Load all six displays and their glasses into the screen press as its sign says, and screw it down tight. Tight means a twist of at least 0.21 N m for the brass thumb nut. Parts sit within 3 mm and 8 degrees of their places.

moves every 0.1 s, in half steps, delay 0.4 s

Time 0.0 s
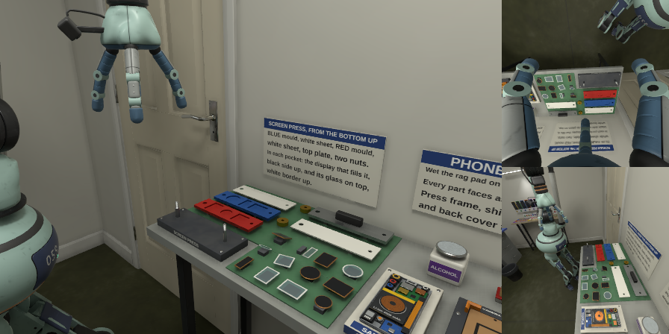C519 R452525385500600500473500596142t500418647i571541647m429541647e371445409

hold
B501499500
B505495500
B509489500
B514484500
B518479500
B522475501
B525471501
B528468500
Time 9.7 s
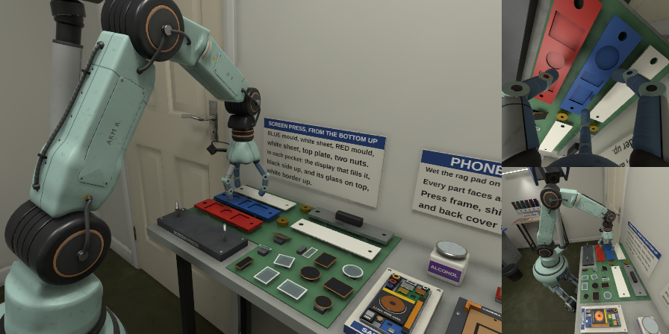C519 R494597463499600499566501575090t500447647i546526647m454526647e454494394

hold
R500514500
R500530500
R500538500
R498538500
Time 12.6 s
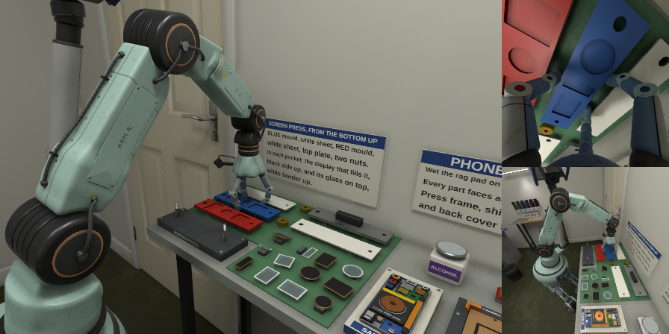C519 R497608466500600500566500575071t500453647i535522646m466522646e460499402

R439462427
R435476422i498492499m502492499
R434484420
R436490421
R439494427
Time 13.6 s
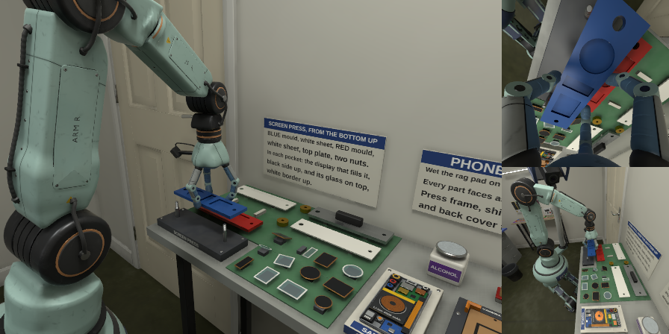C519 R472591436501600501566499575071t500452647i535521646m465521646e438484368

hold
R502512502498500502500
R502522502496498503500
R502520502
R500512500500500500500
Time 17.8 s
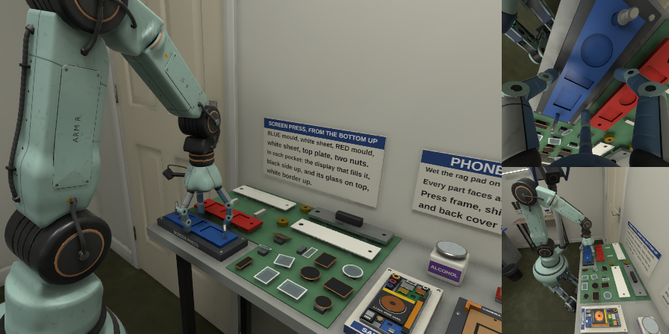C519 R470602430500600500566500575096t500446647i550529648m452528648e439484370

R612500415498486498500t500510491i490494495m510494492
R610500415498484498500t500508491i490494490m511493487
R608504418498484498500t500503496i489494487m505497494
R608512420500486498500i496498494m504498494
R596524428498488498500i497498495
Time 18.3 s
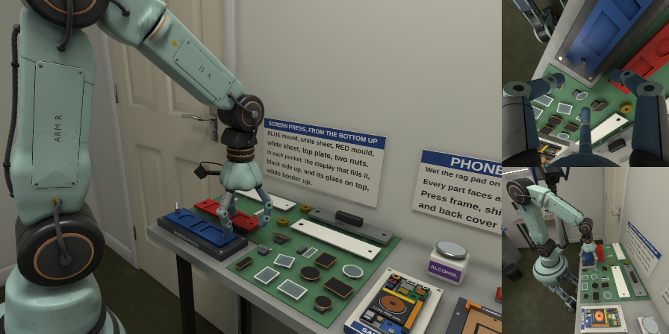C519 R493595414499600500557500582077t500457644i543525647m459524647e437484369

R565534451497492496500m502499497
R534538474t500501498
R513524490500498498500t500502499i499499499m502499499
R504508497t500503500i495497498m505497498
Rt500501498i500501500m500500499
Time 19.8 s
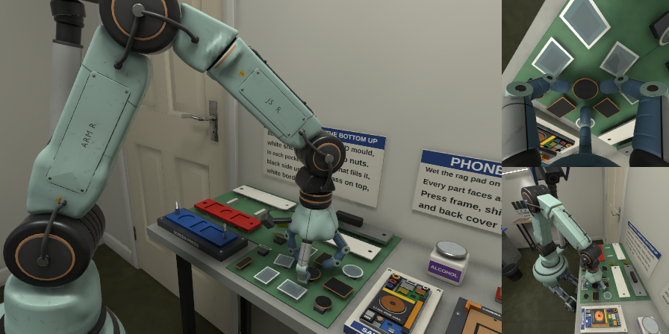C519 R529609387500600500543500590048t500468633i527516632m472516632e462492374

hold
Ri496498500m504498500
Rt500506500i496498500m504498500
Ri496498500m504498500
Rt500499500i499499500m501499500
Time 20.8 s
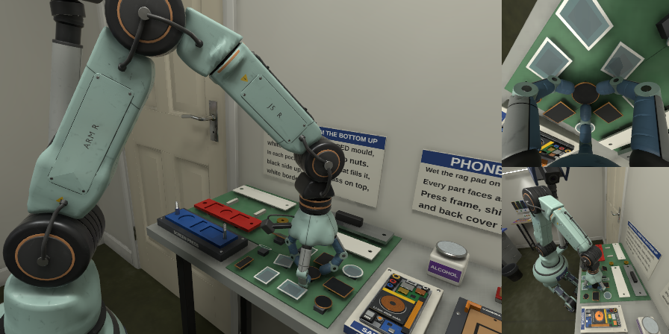C519 R529611387500600500543500590037t500473633i522513633m477513633e463493375

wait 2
R496480503
R487456508500502500500
R458440529500506500500
R427440550500510500500
R404450568500512500500
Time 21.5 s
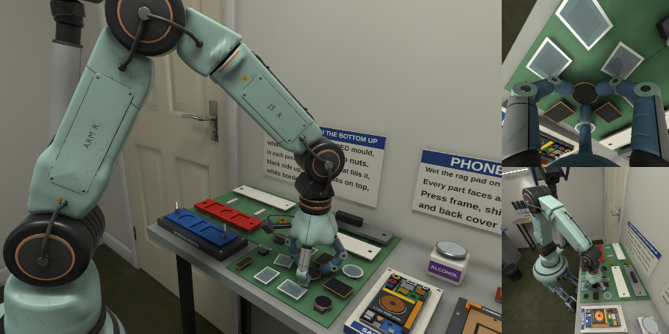C519 R529611387500600500543500590035t500474632i521513632m478513632e463493375

R395468574500514500500
R391482577500516502500
R387492579500516502500
R386498581500516502500
R389502579502514502500
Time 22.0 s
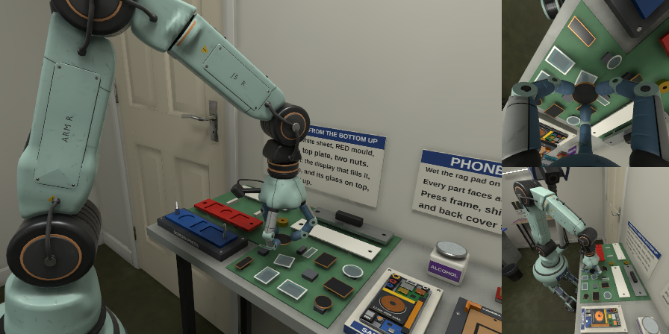C519 R512597399501600500550500587035t500474632i521513632m478513632e446486373

R389504579503514504500
R387508579503516504500
R391514577502516502500
R402522569502514502500
R427528550503510504500
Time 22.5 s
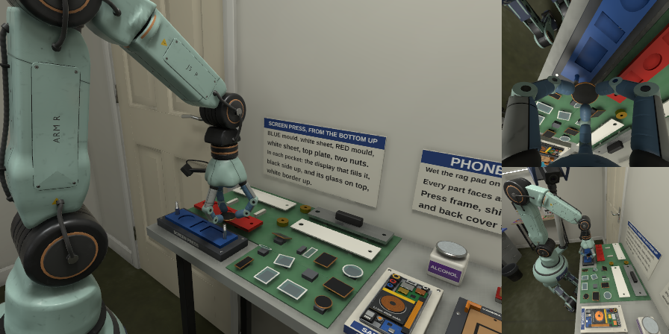C519 R482595420501600499562500579035t500474632i521513632m478513632e435483366

R458530531
R482518513
hold
hold
hold
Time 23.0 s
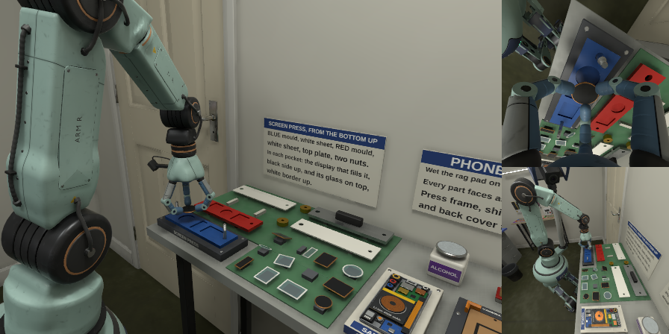C519 R457600436501600500571500571035t500474632i521513632m478513632e439484369

R500514502
R500524502
R500524500
R500518500500502500500i498498499m502498499
R500510500t500501500i499499500m501499500
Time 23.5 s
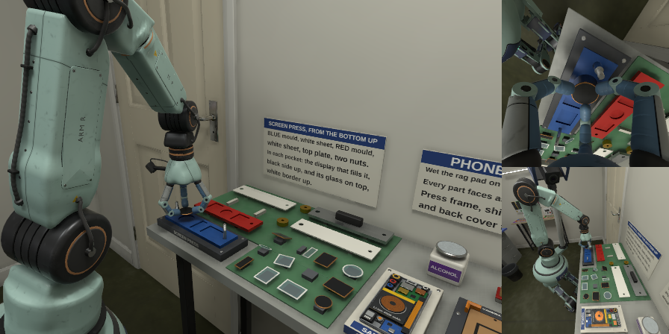C519 R456602437500600500571500571035t500474632i521513632m478513632e440484371

Rt500499500i501501500m499501500
Rt500497500i503502500m497502500
hold
Ri503502500m498501500
Rt500499500i502501500
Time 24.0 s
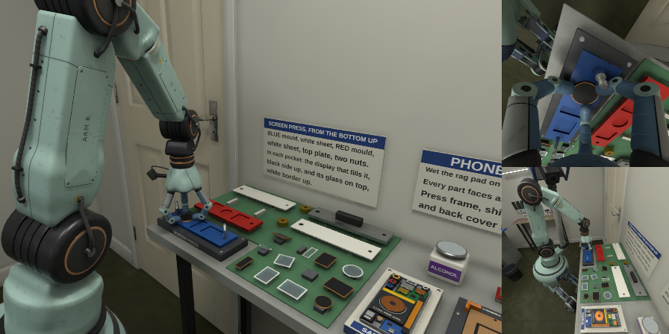C519 R456607437500600500572500570036t500474632i521512632m478513632e441485375

hold
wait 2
R504480497
R513462494500502500500
R541452479500512500500
R573454462500520500500t500498500i501501500m498501500
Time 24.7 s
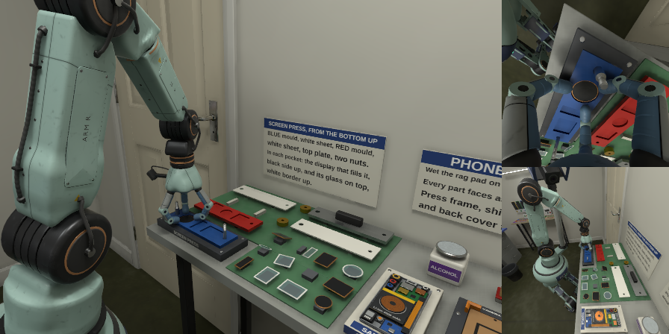C519 R456607437500600500571500570043t500471632i525515632m475515632e441485375

R595468450500526500500
R605484446498530498500
R610496444498530498500i501500500
R612500443498530498500
R612500441498530498500
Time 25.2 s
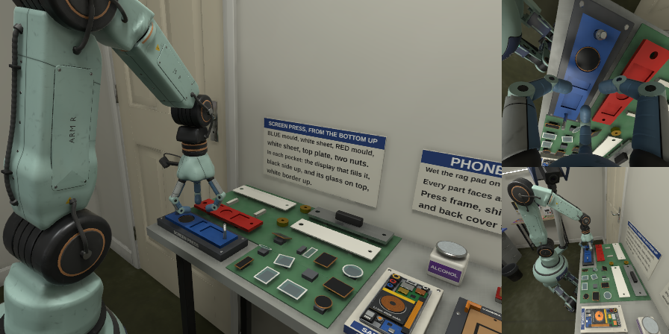C519 R468596432499600501578500562044t500470632i526515632m474515632e438484367

R612500441500532498500
R612502441500532498500
R612502441498530498500
R612502441498530498500
R612502441498532498500
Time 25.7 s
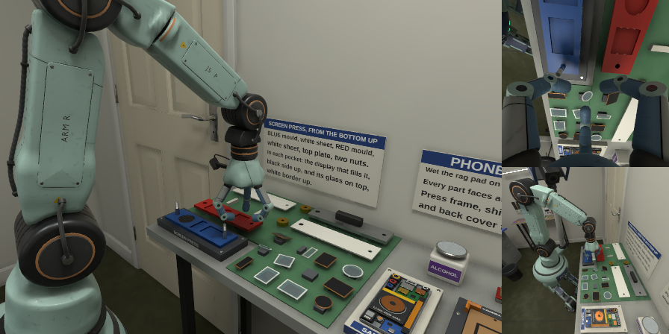C519 R497595416499600500593501537046t500469632i527515633m473516632e440484370

R612504441497532496500
R610506444497530496500
R603516447500528498500
R592526453500524498500
R562534468500516498500
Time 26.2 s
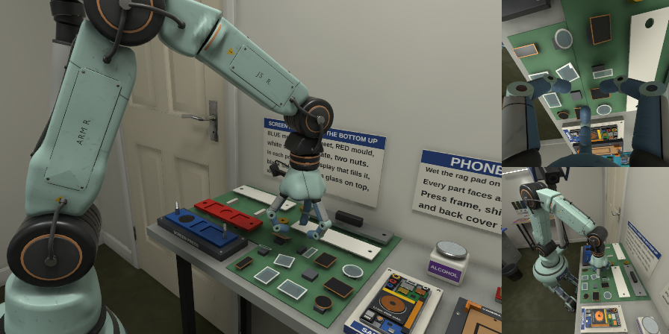C519 R528595400499600500600501509046t500469632i527515633m473516632e455489376

R532536485500508498500
R512522496500504498500
R502508500
hold
hold
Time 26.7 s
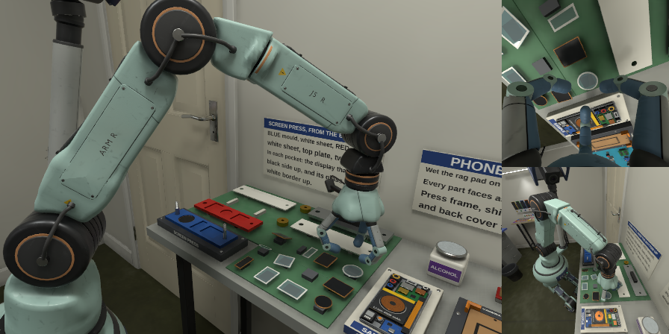C519 R550600389499600500599501489046t500469632i527515633m473516632e473499376

R500518500498492500500t500499500
R498538502498486500500
R500540502500490500500
R500532500
R498518500
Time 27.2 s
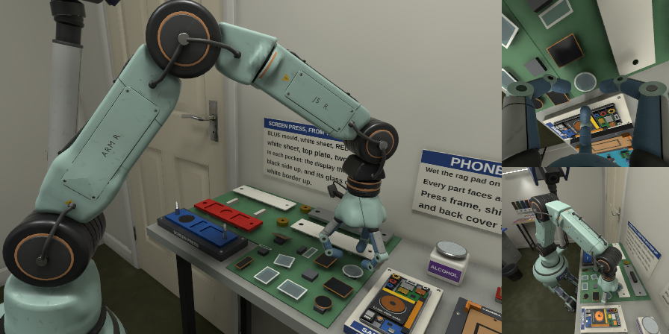C519 R551603389500600500599500488046t500469632i527515633m473516632e475500376

hold
R500500500
Rt500504500i496498500m504498500
hold
Ri496498500m504498500
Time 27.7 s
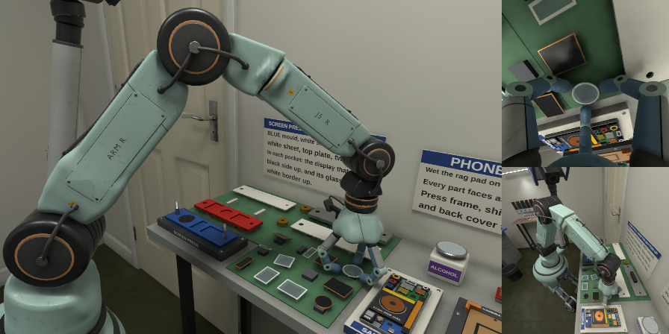C519 R551611389500600500600500494047t500468632i527515633m473516632e478503377

Rt500506500i496497500m504497500
Ri496497500m504497500
Ri499500500m499500500
Rt500500499i497499498m502499499
Ri496498498m504498498
Rt500500499
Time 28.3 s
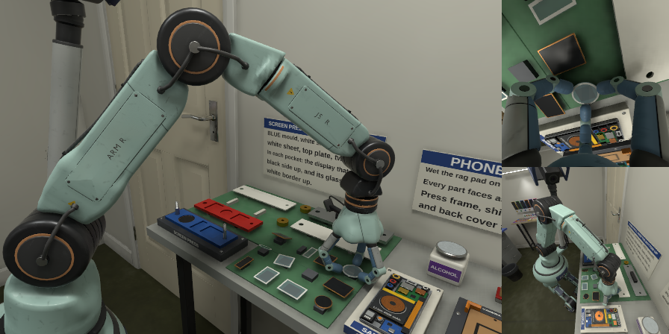C519 R551611389500600500600500494039t500472632i523513633m477514632e478503377

Ri497499499m504499499
hold
hold
R498482500
R491460506
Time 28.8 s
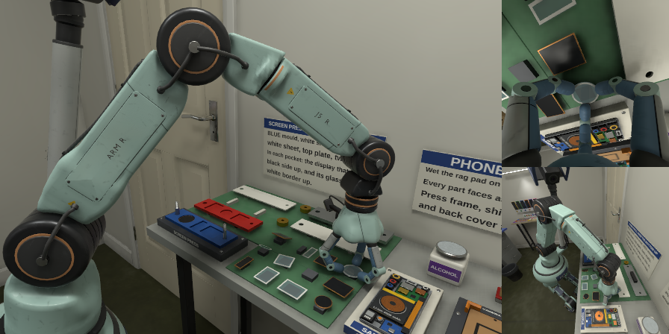C519 R551611389500600500600500494035t500474632i521512632m478512632e478503377

R466440518
R436436533
R412452545
R395474554
R390490558
R388498559
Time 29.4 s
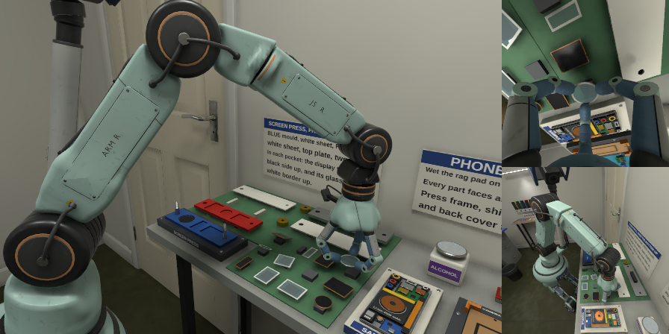C519 R548604391500600500600500494035t500474632i522512632m478512632e472499376

R388502559
R390502556
R388500559
R390500558
R388502559
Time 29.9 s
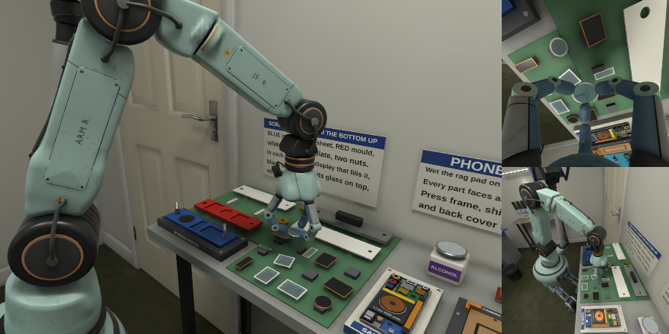C519 R520596405501600499600499494035t500474632i522512632m478512632e452488375

R386502559
R388502559
R388502559
R394508556
R405516550
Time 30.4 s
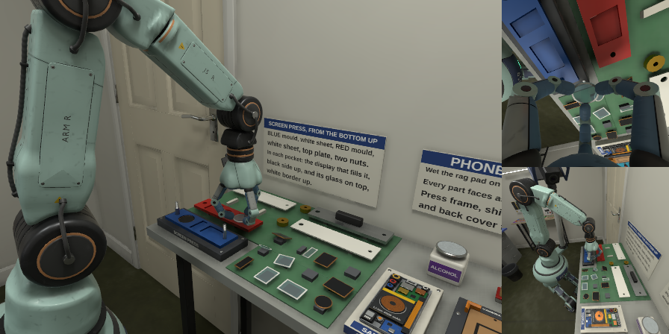C519 R490597420501600499600499494035t500474632i521512632m478512632e439484370

R433522537
R461526523
R484518511
hold
hold
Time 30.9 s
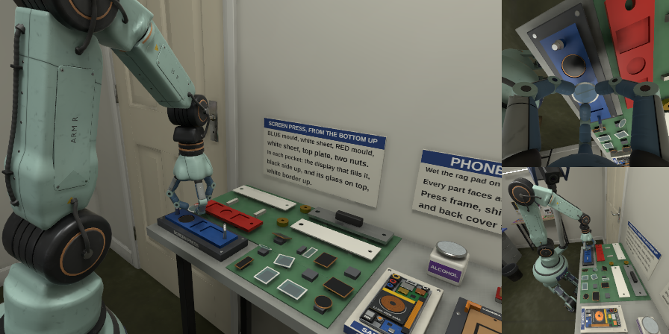C519 R461598434501600499600499494035t500474632i521512632m478512632e439484368

hold
R500512500
R500522500
R500524500
R500518500i497500499
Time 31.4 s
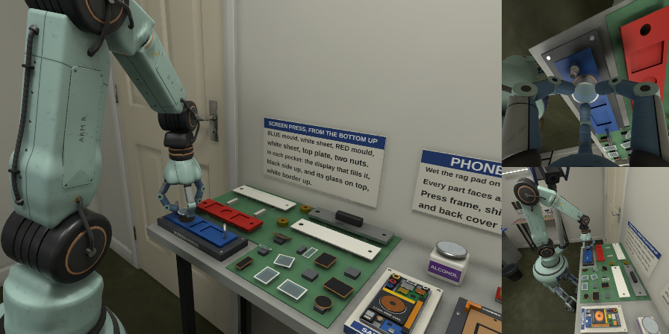C519 R456602437500600499600500494035t500474632i521512632m478512632e440484372

R500510500t500501500i499500500m501500500
R500502500502498500500t500499500i501501500m499501500
Rt500496500i503502500m497502500
R500500500500500500500
Ri503502500
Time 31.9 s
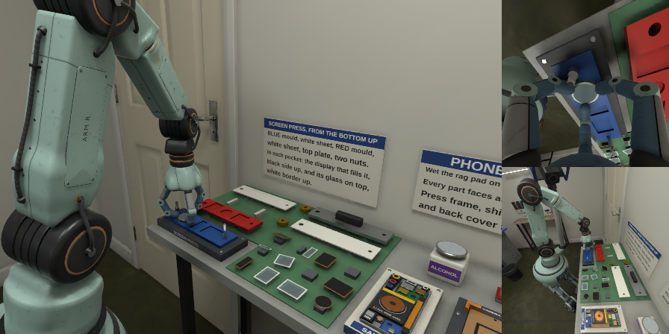C519 R456606437500600499600500494035t500474632i521512632m478512632e441485375

hold
hold
hold
hold
R507480495500502500500
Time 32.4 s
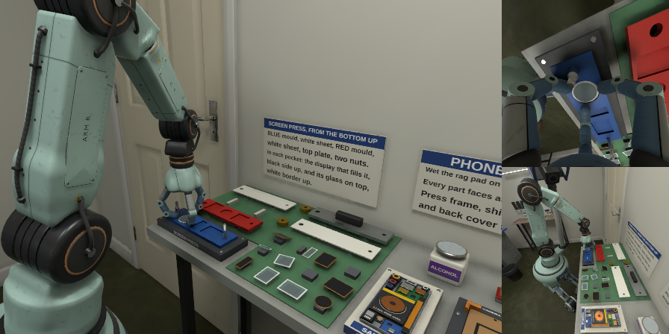C519 R456607437500600500600500494041t500471632i524514632m475514632e441485375

R520460485500504500500
R549452464500512500500
R578454445500520500500t500498500i502501500m497501500
R598464429500524500500
R605478422498526498500i502501500m498501500
R608488420498528498500
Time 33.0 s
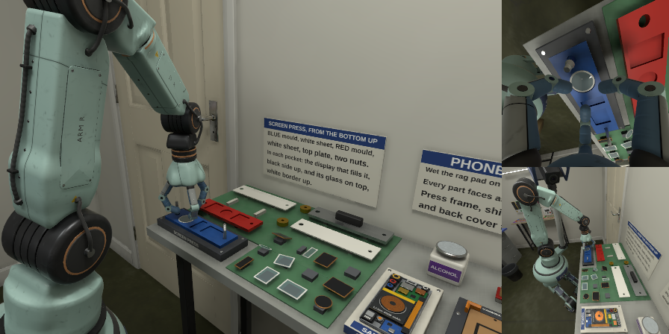C519 R459601435500600500600500492043t500471632i525514632m475514632e440484371

R611492421498528498500
R610496419498528498500
R612500419498528498500
R610502419498528498500
R609506421498528498500
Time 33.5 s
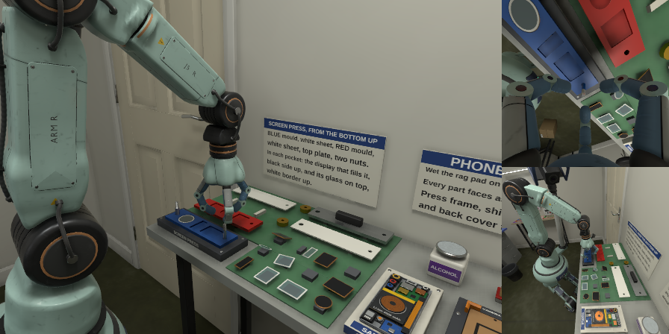C519 R486594416499600501595501468047t500469632i527516632m473515633e434483365

R609508421498528498500
R610512419498526498500
R603520424498526498500
R596530430498524498500
R567536451499516496500
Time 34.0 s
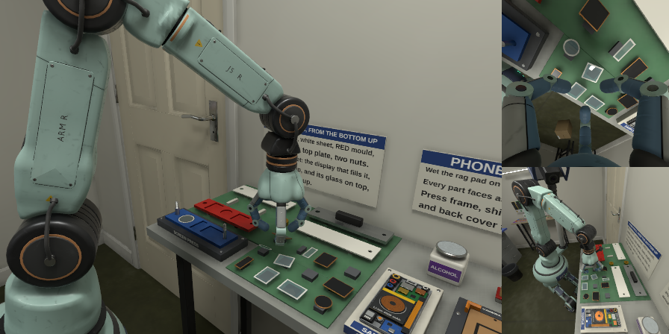C519 R516594394499600501583501445047t500469632i528516632m473515633e444485372

R536536474499508496500
R513524492498504498500
hold
R502502500
hold
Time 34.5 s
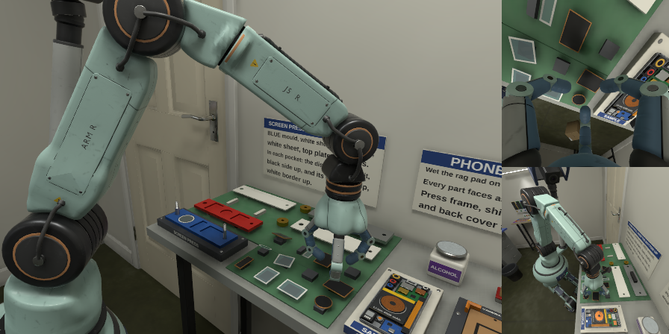C519 R539601377499600501571501430047t500469632i528516632m473515633e463493372

R500504500
R500520500500502500500
R500536500
R500538500
R500532500
R500518500
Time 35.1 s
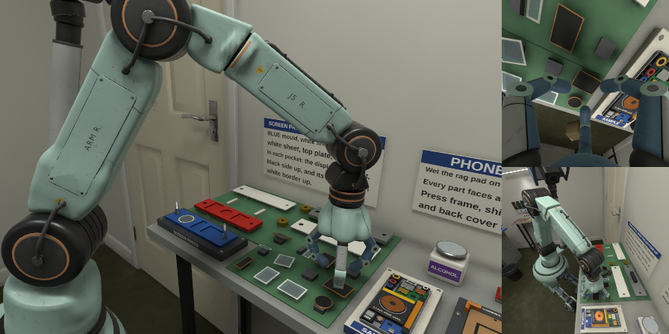C519 R540603377500600500570500429047t500469632i528516632m473515633e466494372

hold
hold
Rt500504500i496498500m504498500
hold
Ri496498500m504498500
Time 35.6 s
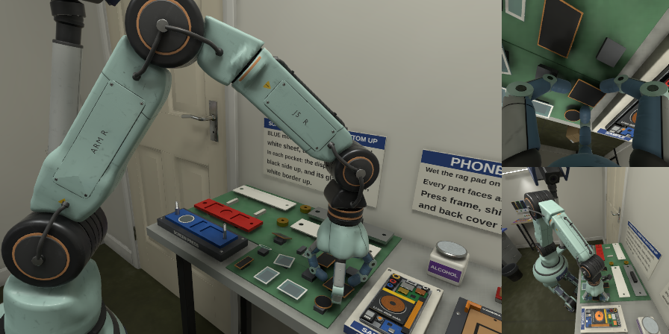C519 R540611377500600500570500428047t500469632i528516632m473515633e470497372

Rt500505500i496498500m504498500
Ri496498500m504498500
Rt500501500i499499499m502499499
Rt500501499i496498498m504498498
hold
hold
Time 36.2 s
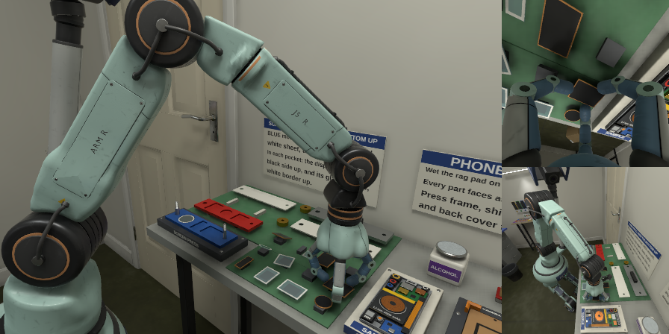C519 R540611377500600500570500428039t500473632i524514633m476514633e470497372

R500502500
hold
Ri496499498
hold
R500498500
R500478500
R496452503m504499498
R480426513
R458412529
R425438551500498500500
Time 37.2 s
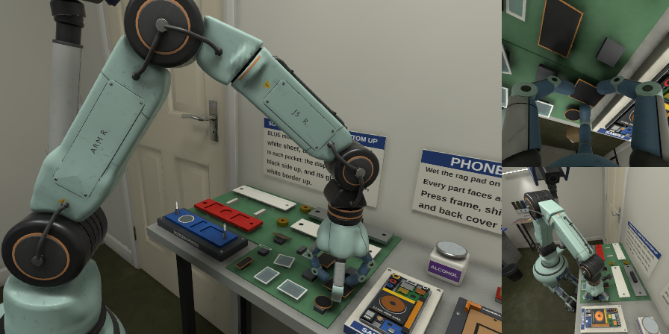C519 R540610377500600500570500428037t500474632i523513632m477513633e470497372

R400474569500496500500
R391494575500496502500
R387500577500496502500
R387502577502496502500
R387502577502496502500
